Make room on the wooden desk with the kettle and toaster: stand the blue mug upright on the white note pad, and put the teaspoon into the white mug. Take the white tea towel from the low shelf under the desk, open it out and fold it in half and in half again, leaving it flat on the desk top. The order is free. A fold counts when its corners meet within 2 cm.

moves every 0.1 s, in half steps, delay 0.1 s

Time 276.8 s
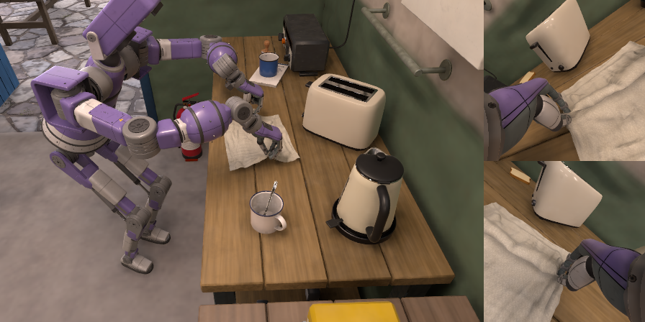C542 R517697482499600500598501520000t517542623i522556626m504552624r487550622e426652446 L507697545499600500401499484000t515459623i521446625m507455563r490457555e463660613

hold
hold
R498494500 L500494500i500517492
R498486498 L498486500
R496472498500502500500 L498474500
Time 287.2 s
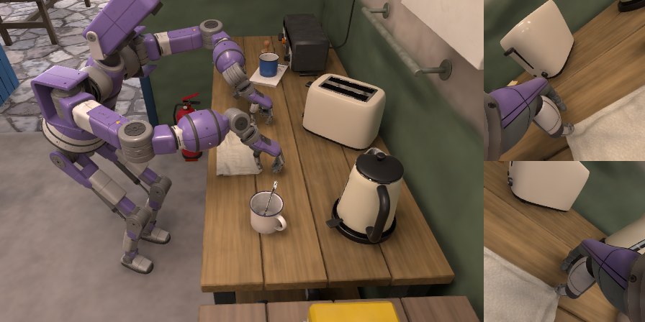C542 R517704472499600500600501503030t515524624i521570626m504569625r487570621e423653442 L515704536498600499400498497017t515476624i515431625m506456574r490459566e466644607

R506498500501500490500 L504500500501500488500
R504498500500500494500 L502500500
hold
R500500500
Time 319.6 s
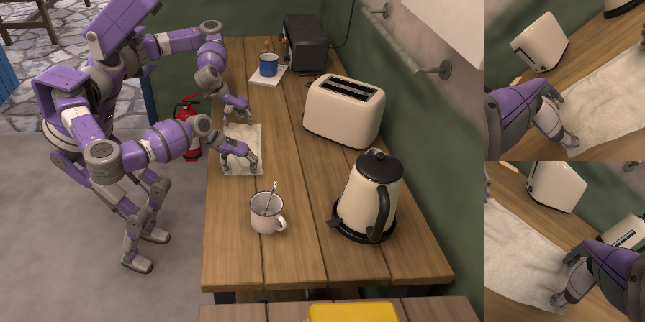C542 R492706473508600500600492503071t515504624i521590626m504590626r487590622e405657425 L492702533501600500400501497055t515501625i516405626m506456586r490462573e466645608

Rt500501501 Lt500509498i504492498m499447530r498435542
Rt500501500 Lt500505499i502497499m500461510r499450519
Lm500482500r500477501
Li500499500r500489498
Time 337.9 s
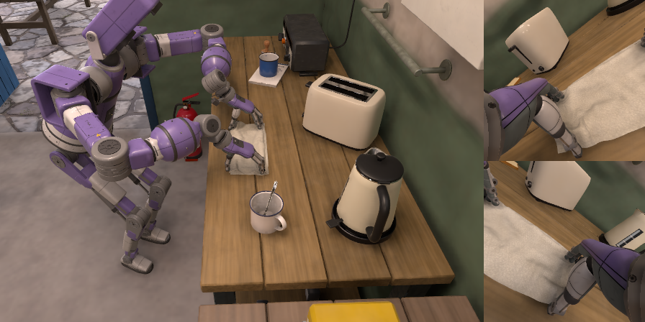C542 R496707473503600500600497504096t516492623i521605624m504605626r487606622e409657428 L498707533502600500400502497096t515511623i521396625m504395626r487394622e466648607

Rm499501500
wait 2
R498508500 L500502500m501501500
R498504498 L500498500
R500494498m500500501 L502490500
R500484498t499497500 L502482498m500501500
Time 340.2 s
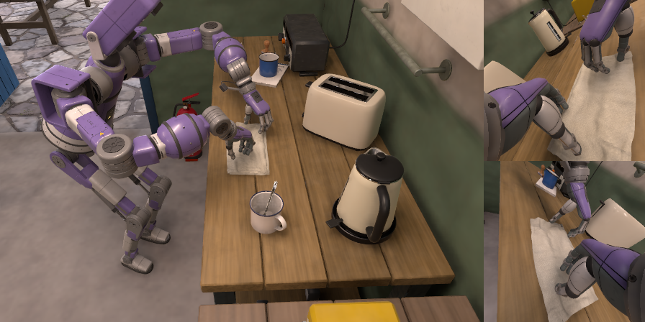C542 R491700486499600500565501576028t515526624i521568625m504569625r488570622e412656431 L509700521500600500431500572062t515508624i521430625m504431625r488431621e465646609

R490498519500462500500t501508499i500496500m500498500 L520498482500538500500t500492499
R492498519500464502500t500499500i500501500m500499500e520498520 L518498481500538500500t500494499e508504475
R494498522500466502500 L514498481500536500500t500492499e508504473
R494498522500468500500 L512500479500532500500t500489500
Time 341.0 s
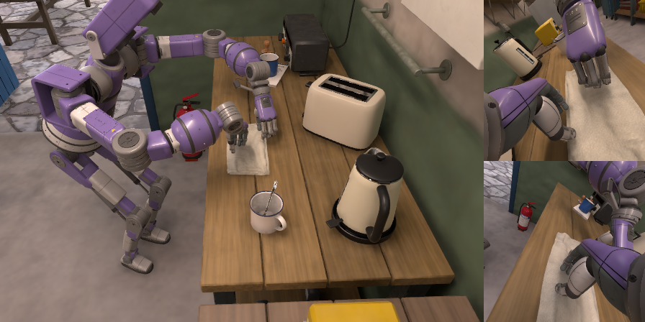C542 R488700495499600500524501597028t515526624i521569625m504568625r488569622e420658439 L514699512499600500471500596036t515483625i521432625m504432625r488431621e469650598

R500506524500478500500 L500506474500522500500t501490498i500506499m500503499
R498504526500478500500 L500504476500522500500t500497500i500499500m500499500
R498504526502478500500 L500504476498522500500t500495499i500501500m500501500
R500504522502480500500 L502504478498520500500t500500501i500496501m500498501
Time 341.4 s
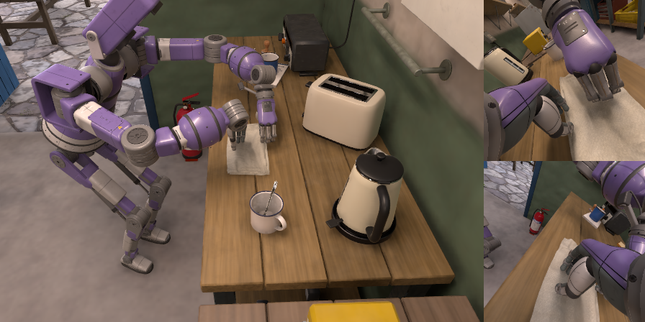C542 R488701500498600500506500600028t515526624i521569625m504568625r488569622e425659446 L514700507499600500489500599026t515474624i521434625m504432625r488431621e470653589

R499504516500484500500 L501504482500516500500m500499500
R499502510500490500500 L501502488500510498500i500498500
R500500506 Lt500501500
L500500498
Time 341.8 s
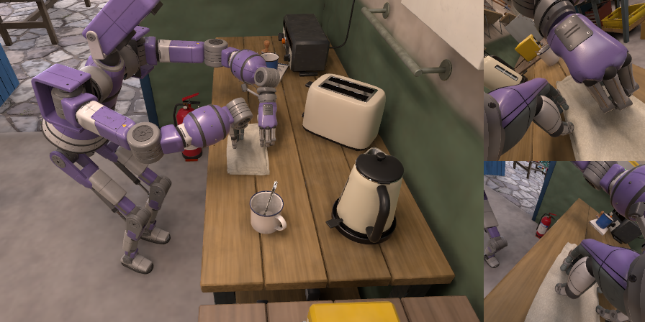C542 R488702503498600500498500600028t515526624i521569625m504568625r488569622e427659448 L515701504499600500497500600027t515474625i521432626m504432625r488431621e470654585

hold
hold
R502502504498500498500t500496500i500503500m500504500r500503500 L500502504502502500500t500503500i500497500m500497500r500497500
R501504508i500504500r500504500 L497504510t500504500i500496500m500496500r500496500
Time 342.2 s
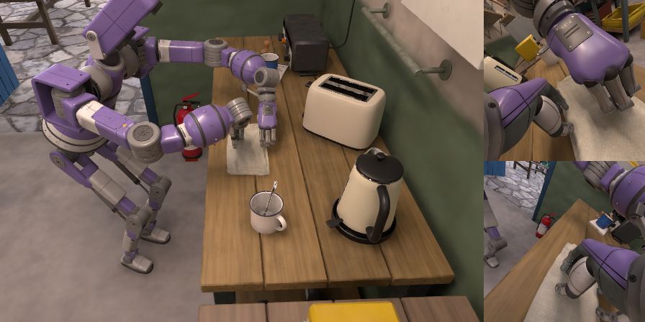C542 R488702503498600500498500600029t515525624i521569625m504568625r488570622e427659449 L515701504500600500498500600029t515475624i521431625m504431625r488431621e470654585

R503506512498502498500m500504500 L497508512502502500500
R503508512498502498500 L497510514502502500500
R501510510498502498500 L497514508
R502512504 L498514504
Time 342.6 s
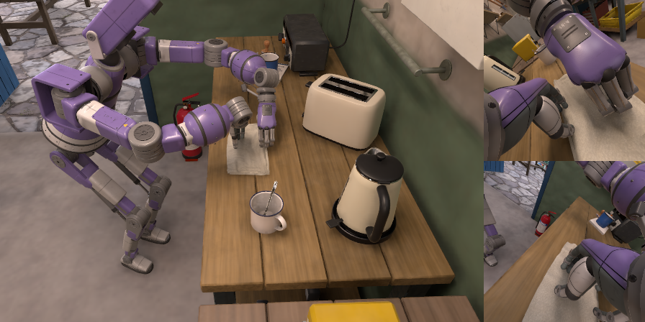C542 R489703506500600498499502600036t515522624i521572625m504572625r488573622e428660450 L514703506500600501499499600036t515479624i521428625m504428625r488427621e470654586

R502512500 L500512502
R500510500 L500510500
R500506500 L500506500
hold
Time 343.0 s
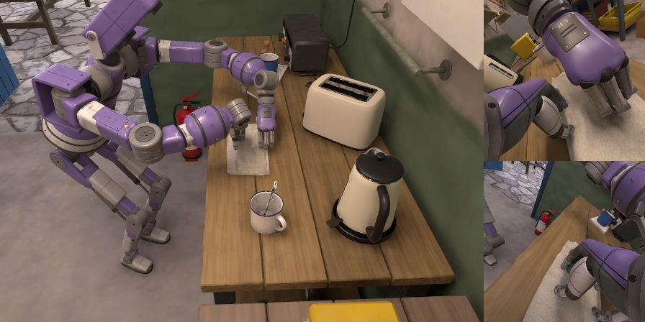C542 R489705506500600498499502600036t515522624i521572625m504572625r488573622e428661450 L514705506500600501499499600036t515479624i521428625m504428625r488427621e470656586

hold
hold
R498504500 L500504500
R498510500 L500508500
R500514500 L500512500
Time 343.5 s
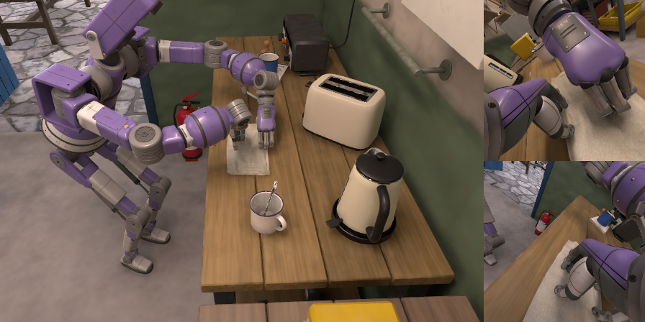C542 R489706506500600498499502600036t515522624i521572625m504572625r488573622e427661450 L514706507500600501499499600036t515479624i521428625m504428625r488427621e470656586

R502512500 L500512500
R500512500 L500514502
R500512498
Rt500501500r500496500 Lt500496499i500501500r500504500
Rt501509499i500497500m500498500r500495500 Lt501489498i500505499m500502500r500505500
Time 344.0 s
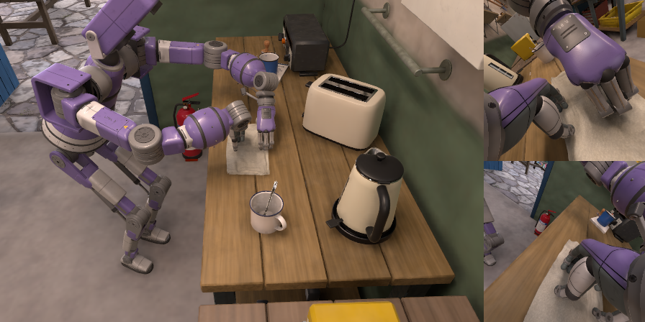C542 R489706506500600499499501600035t515521624i521571625m504572625r488573622e427662450 L514706506500600500499500600036t515479624i521428625m504428625r488427621e470657587

R502510498t502517497i500493499m500496499 L500512502t501482496i500509498m500504499
Rt502521495i500490498m500495499 Lt502480495i500511498m500505499
Rt501517495i500489498m500494499r500497500 L502510502t501485496i500509498m500505499r500502500
Ri500492499m500495500r500496500 Lt501491498i500507499m500504500r500503500
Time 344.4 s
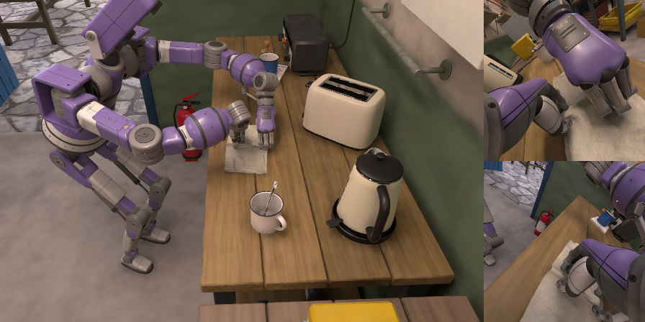C542 R489707506500600499499501600017t516536622i521566624m504568624r488568622e427662450 L514707506500600500499500600015t516464621i521435623m504432624r488432621e470657587

R500508496500500500500t500506499i500494500m500495500r500496500 L500510502t500495499i500505499m500504500r500504500
Ri500496500r500496500 L500510502500500500500t500496499m500503500r500504500
R500510496500500500500t500505499i500495499m500497500r500496500 Lt500495499i500504500m500503501r500504500
R500510498500500500500t501506498i500494498m500496499r500496500 L500510504500500502500i500505500m500503501
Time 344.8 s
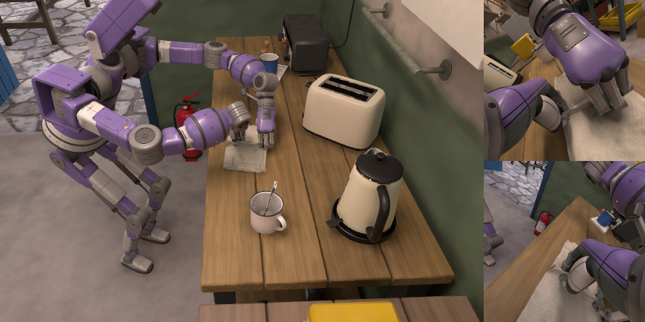C542 R489707506500600500499500600002t516544620i521560623m504562624r488564622e427662450 L514707506500600500499500600001t517456619i521441623m504437623r488436621e470657587

R500510496502500500500t501507498i500493499r500496500 L500512504500500502500t500495498m500503500r500503500
Lt500493498i500507499m500503500r500503500
Ri500493498m501497499 L500512502500500500500i500507498m500503500r500503500
R500512498500500500500t500508497i500491498m501496500r500498500 Lr500503500
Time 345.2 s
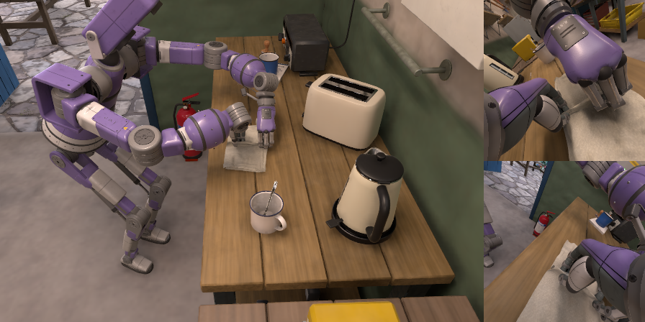C542 R489707506501600502499498600001t517544620i521560624m504560623r488559622e427663449 L514707506500600499499501600000t517456620i521442624m504440623r488440621e470657587

L500512502500502500500t500491497i499508498m500503500r500503500
Rm500496499 Li499509497m500503499
Rt501510496i499491497m500495498r500498500
R500512496 Lt501490496i500510497m500503499r500501500
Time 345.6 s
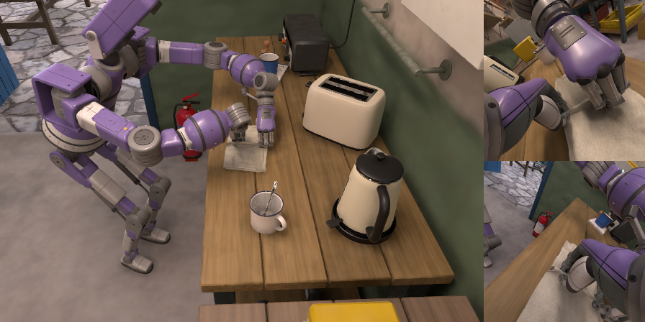C542 R489707506501600502499498600000t517544621i521559624m504559624r488557622e427663449 L514707506500600497500503600000t516455621i520442624m504443623r488444621e470658588

Lr500501500
Rm500496499
Lt500489496r500501500
Rt501511496 Li499510496m500502499r500501500
Ri500490497m500496498
Li499511496r500501500
R500510496m500495498r500499500 L502512502t501489495
R500506498t501512495 L502508500m501503499
R500500498 L502502500
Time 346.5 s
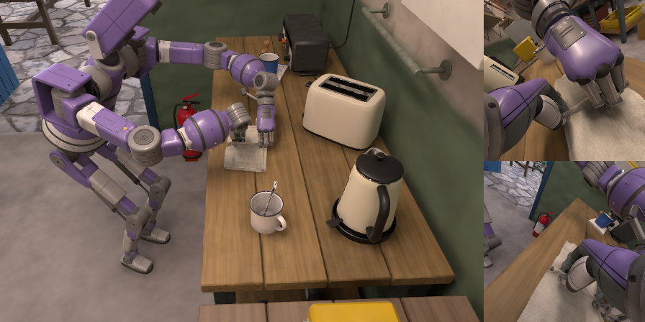C542 R489706506501600502499498600000t517544621i521559625m504558624r488555622e427663449 L514706507500600497500503600000t516455621i520441625m504444623r488446621e470658588

R500494498i499489496 L500496500
R500488498 L500490500
R500482500 L500484500
R500474500 L500476500
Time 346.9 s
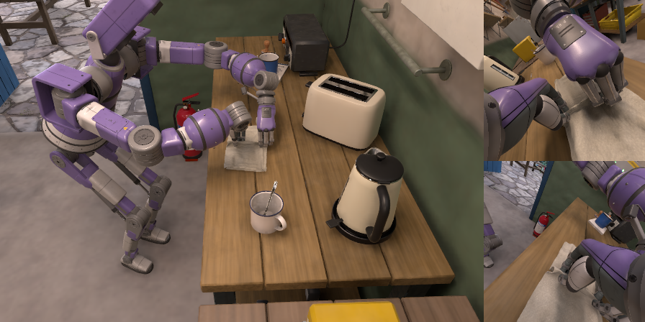C542 R489705506501600502499498600000t517544621i520559625m504558624r488555622e427662449 L514705507500600498500502600000t517455621i520441625m505444623r488446621e470657588

R500468500 L500468500
R500462500 L502462500
R498460502r500499500 L502460500
R498462502 L502462498
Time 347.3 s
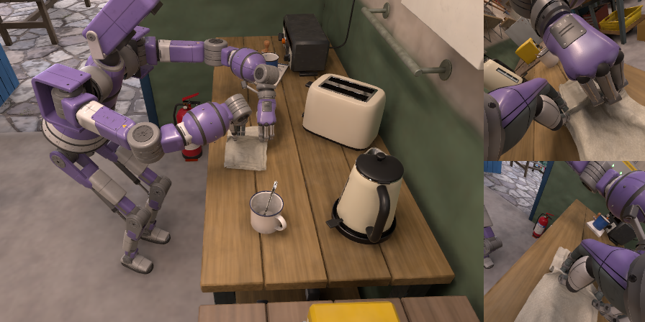C542 R489697506501600502499498600000t516544621i520559625m504558624r488555622e427658449 L514697507500600498500502600000t516455621i520441625m505445623r488446621e470653588

R500470500 L500470500
R500480500 L500478500
R500490500
hold
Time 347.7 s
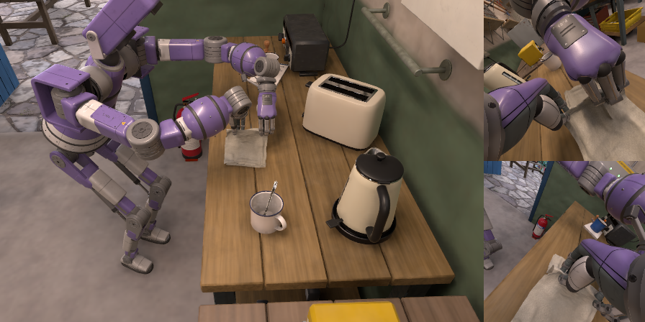C542 R489692506501600502499498600000t516544621i520559625m504558624r488554622e428656449 L514692506500600498500502600000t516455621i520441625m505445623r488446621e470651587

R500500500
hold
R500496500 L500498500
R500490500 L500490500
R500478500 L500478500
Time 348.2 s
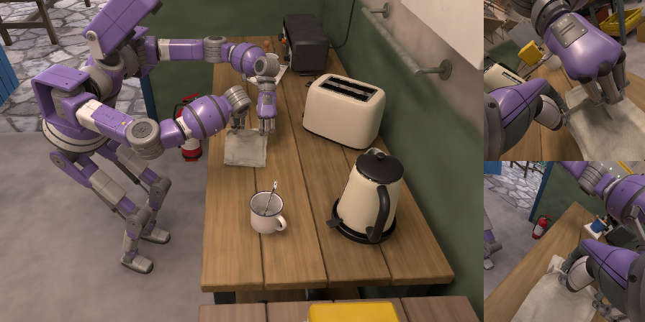C542 R489692506501600502499498600000t516544621i520559625m504558624r488554622e428656449 L514692506500600498500502600000t516455621i520441625m505445623r488446621e470651587

R500464500 L500464500
R500452500498500502500 L502452500
R500444500e506462504 L502442500502500500500e499464488
R500440500 L500438500e501458488
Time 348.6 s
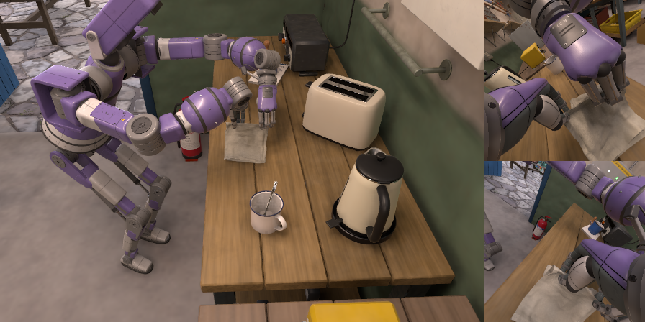C542 R489682506500600501499499600000t516544621i520559625m504558624r488554622e429650450 L514682506500600499500501600000t517455621i520441625m505445623r488446621e470646586

R500440500500502500500 L500438500
R500440506 L500440504
R501446514498502500500 L501448512502502500500
R502452526 L502454526
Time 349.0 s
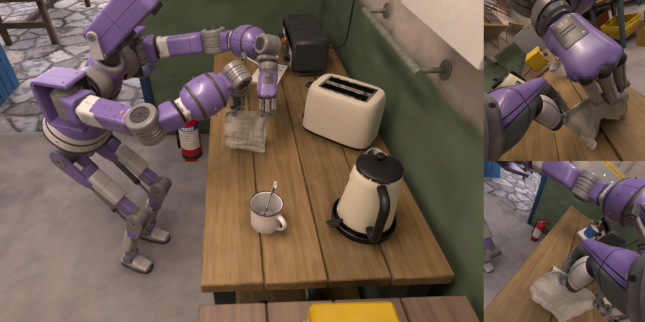C542 R489670507500600501500499600000t516544621i520559625m504558624r488554622e430644452 L514670508500600499500501600000t516455621i520441625m505445623r488446621e470639585

R501460540 L503462540
R502472554 L503472556
R503482566 L503480566
R504490571e517482543 L504490571
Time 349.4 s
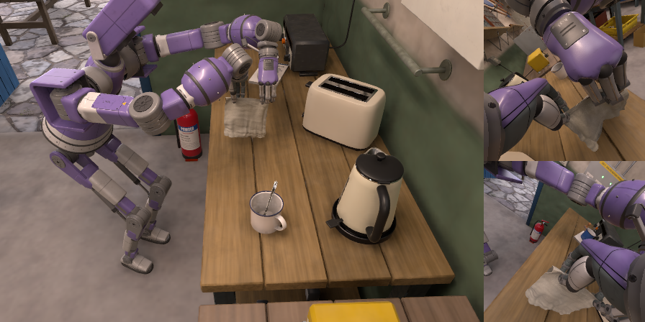C542 R489663517500600500501500600000t516544621i520559625m504558624r488554622e433640459 L515664518500600500500500600000t517455621i520441625m505445623r488446621e469637592

R504496575 L504496575e487500557
R502502574t501512495 L504502575e488500553
R504502579 L504502579
R504504577 L504506577
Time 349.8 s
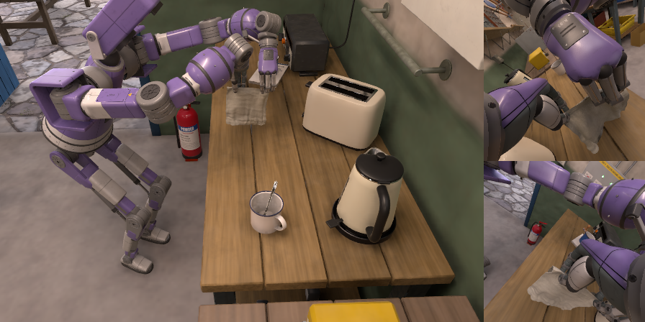C542 R490663533500600500501500600000t516544621i520559625m504558624r488554622e436637470 L516663534500600500501500600000t516455621i520441625m505445623r488446621e467638603

R504502575500500500500 L504502577
R502504572 L504504573
R503502566 L503502564
R502502552e495458540 L504502552e493502517
